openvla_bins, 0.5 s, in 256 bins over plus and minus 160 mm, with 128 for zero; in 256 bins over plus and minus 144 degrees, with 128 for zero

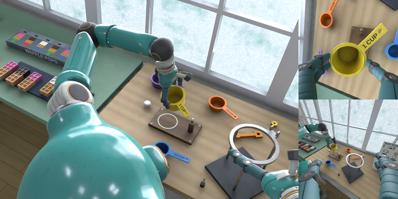R 258 115 718, 2 -40 92, 100 -4 -5, 126, tips 0 -75 146, 12 74 147, -12 74 147. L 83 -19 1205, 19 56 81, -37 80 -47, 83, tips 0 50 146, 12 -50 146, -12 -49 146. Base. Camera 988, 5 -70 -71

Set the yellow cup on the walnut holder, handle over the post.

128 128 128 128 128 128 255 128 128 128 128 128 128 128 128 128 124 159 117 119 106 115 138 128 128 128 128 128 128 128 128 128 128 128 128
